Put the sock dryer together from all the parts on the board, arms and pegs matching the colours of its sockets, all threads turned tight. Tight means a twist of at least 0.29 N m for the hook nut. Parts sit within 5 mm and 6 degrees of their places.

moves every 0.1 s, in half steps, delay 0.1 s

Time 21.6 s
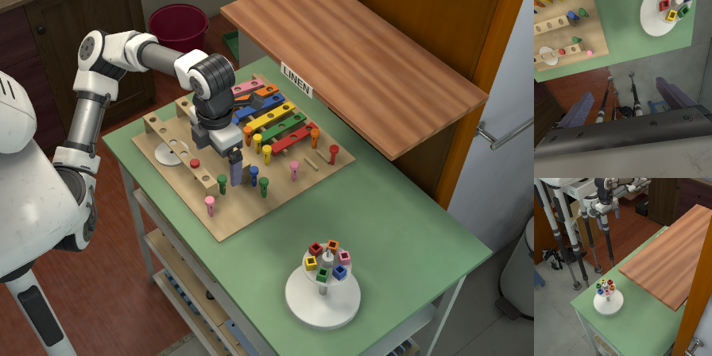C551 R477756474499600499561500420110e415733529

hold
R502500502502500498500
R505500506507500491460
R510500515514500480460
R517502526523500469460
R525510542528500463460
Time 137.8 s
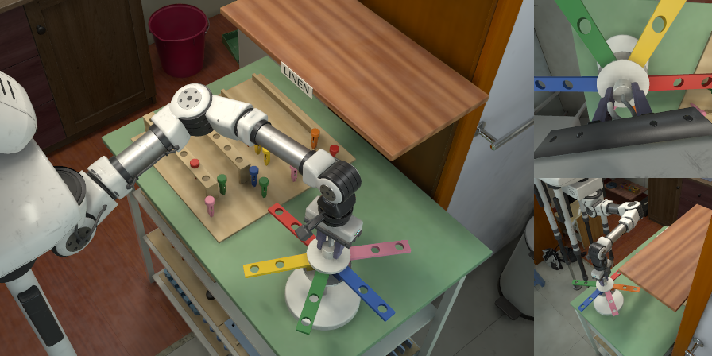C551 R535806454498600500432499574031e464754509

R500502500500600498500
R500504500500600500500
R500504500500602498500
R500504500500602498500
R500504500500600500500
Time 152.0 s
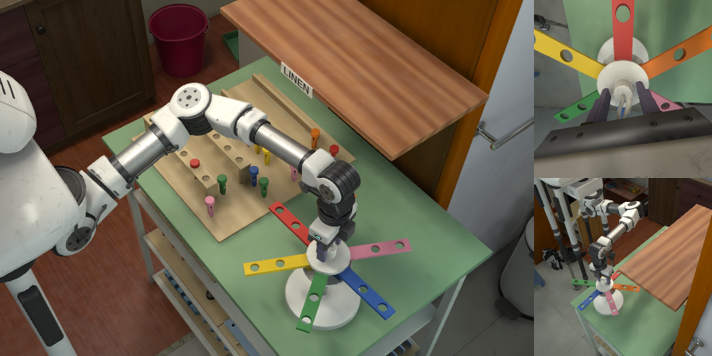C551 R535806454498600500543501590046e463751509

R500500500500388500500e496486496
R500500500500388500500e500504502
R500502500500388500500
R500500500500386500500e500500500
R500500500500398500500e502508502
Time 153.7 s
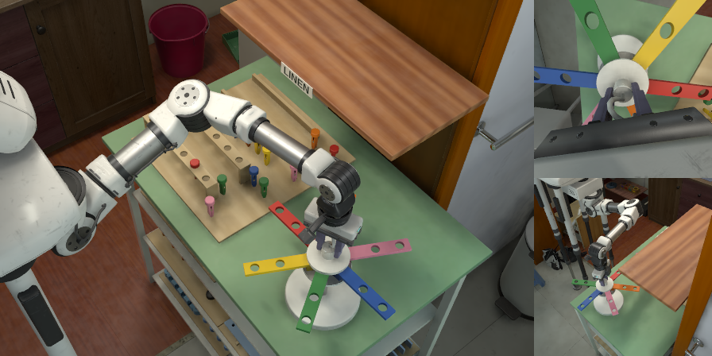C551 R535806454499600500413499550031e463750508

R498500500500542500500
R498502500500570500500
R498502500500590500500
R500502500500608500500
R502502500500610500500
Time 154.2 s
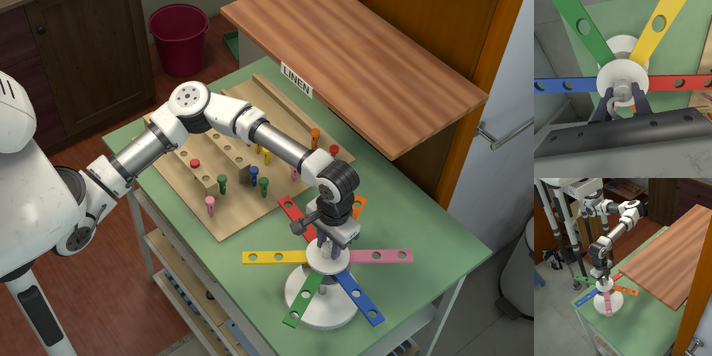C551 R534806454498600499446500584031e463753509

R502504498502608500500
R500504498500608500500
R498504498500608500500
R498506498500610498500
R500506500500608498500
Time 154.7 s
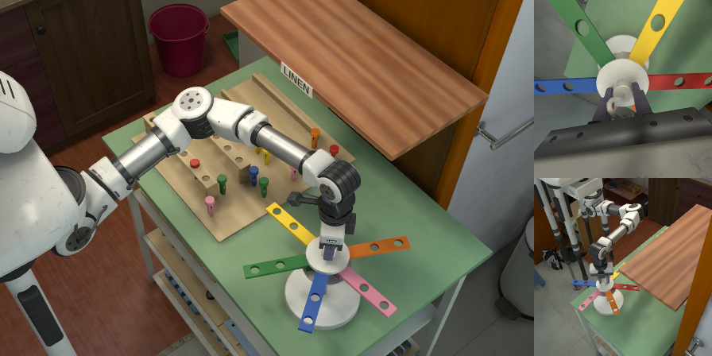C551 R535806454498600499530501595031e465757510

R500506498500606498500
R502506498500596498500
R502508498500586498500
R500508498500572498500
R502508498500562498500
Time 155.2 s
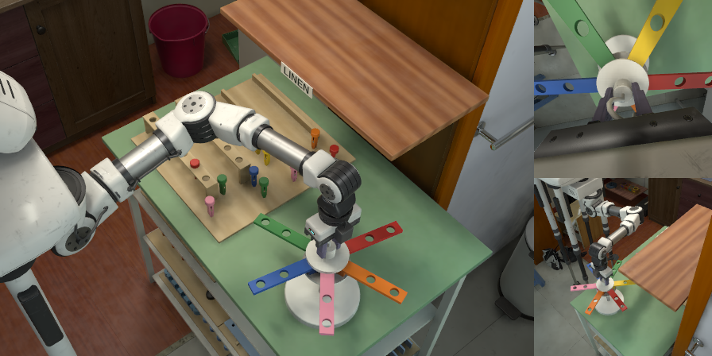C551 R534806455497600500587502549031e465760510

R502508498500550498500
R502508498500542498500
R502508500498530498500
hold
hold
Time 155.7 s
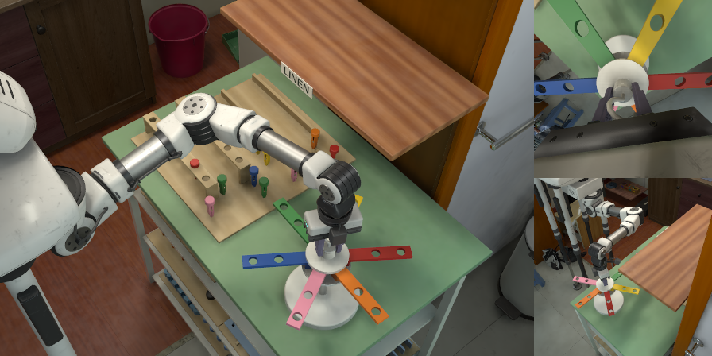C551 R534806454498600500597502523031e466761510

R502504498498512498527
R502500498
hold
hold
hold
hold
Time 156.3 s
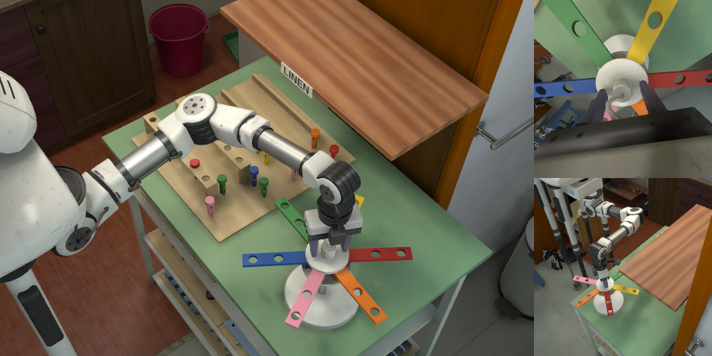C551 R535806454498600500598502519058e466761510

hold
R500500500500500500500
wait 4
R500502500
hold
hold
hold
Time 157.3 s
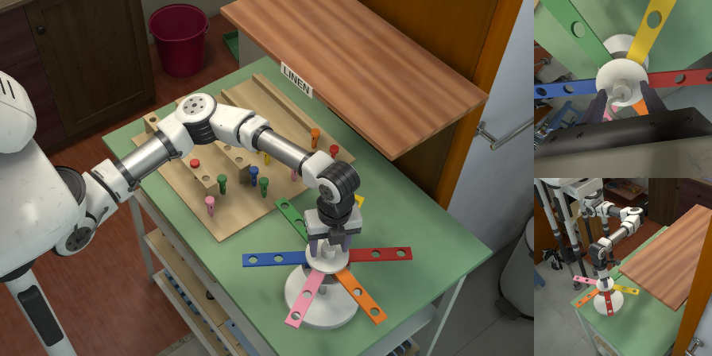C551 R535807454498600499598502519058e465761510

R500500502500500500491
R500498502
hold
R498500500500500500491
hold
R500500500500500500491
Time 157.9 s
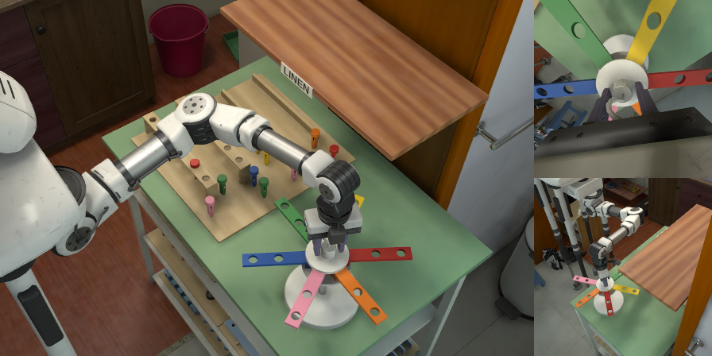C551 R534806454498600499598502519040e465761510

hold
R502500500500500500491
hold
R502498500500502500491
R502496500
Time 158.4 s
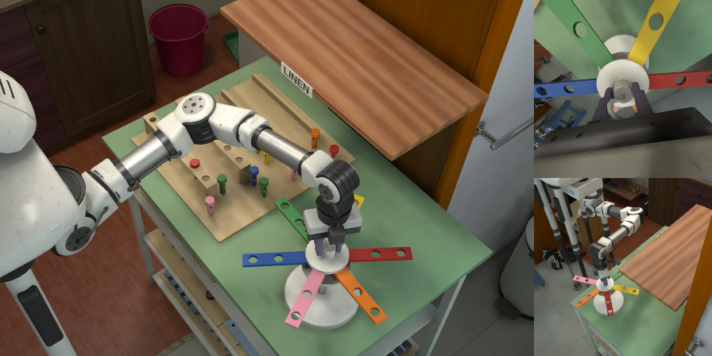C551 R534806455498600499598502521032e465761510

R502494500
R502488500
R502484500
R502480500
R500478500
hold
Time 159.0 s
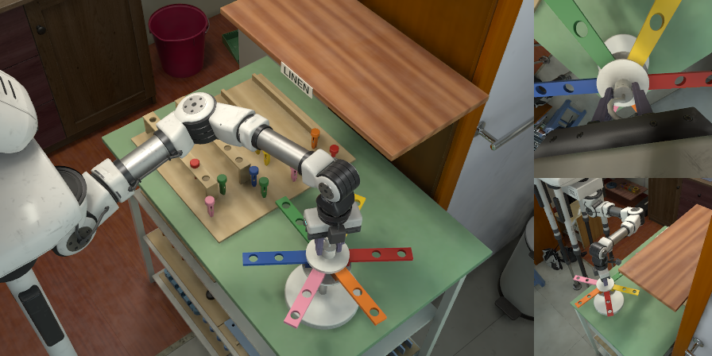C551 R534806455498600499598502520032e465761511

hold
R500474498
R498468498502502500500
R498464498
R494462499
hold
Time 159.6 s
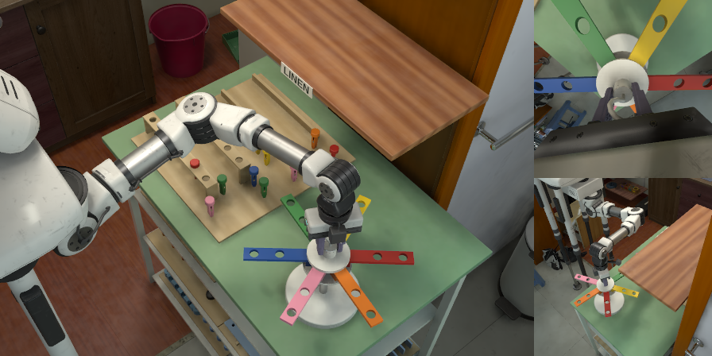C551 R535806455498600499598502519031e465760510

hold
hold
R496448498
hold
hold
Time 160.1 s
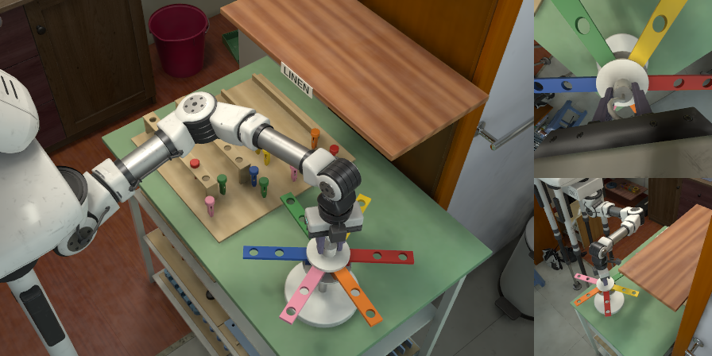C551 R535803455498600499598502519031e465758510

hold
R498474498500492500500
R498468500502482500500e500504498
R496464498502468500500e502500496
R496468498500454500500e496490498
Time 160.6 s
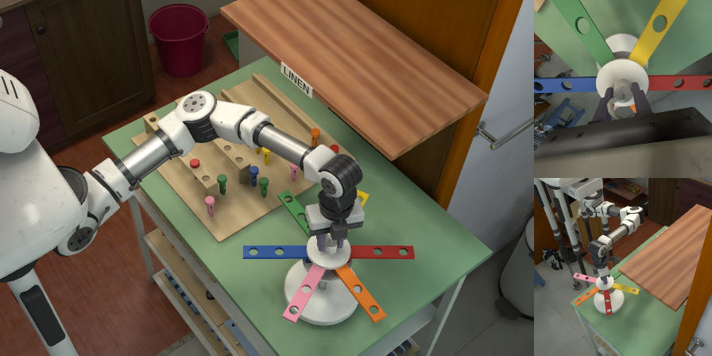C551 R535802455498600500596502528031e466760509

R496472496500438500500e494482499
R496472496500424500500e492480499
R496470498502412500500e492474497
R496470498502402500500e490470497
R496470498502394500500e491468495
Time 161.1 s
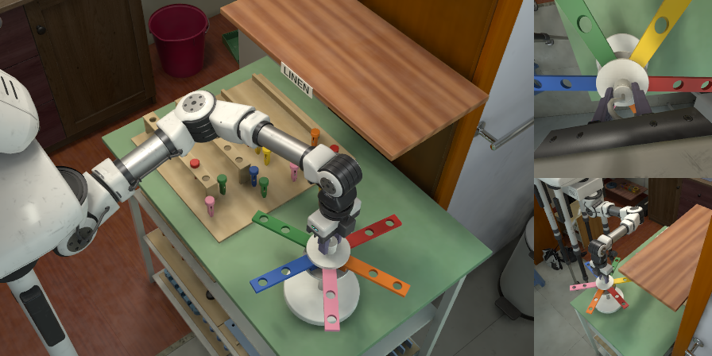C551 R535802455498600500560502580031e465757509

R496470498500390500500e490470497
R496470498500390500500e491470495
R496470498500394500500e491468493
R496470500502402500500e491470493
R496470500502412500500e491472493
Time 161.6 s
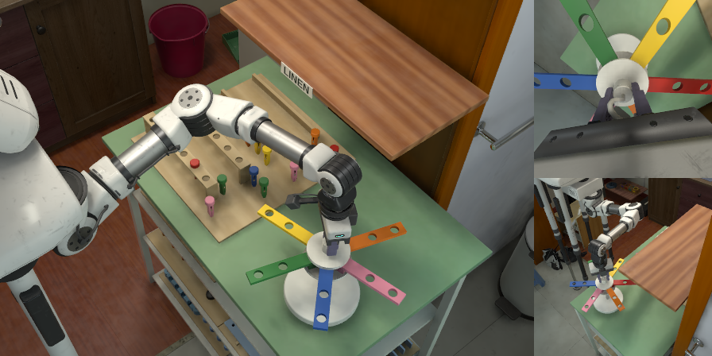C551 R535802455498600499470500595031e463752509

R496470498500428500500e491474495
R496470496500442500500e491476495
R496470496498456500500e492480497
R496470498500466500500e495484494
R496474500500478500500e496488496
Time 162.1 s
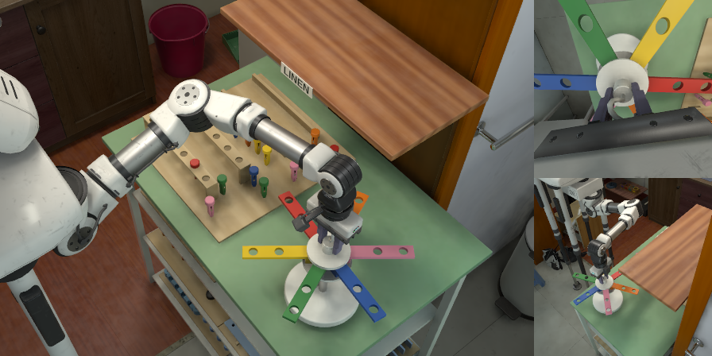C551 R535802455498600500424499565031e462749508

R496476498500488498500e496490498
R496478498e496494500
R496480496498498500500e496494500
R496482498e500496498
R496484498e500496498
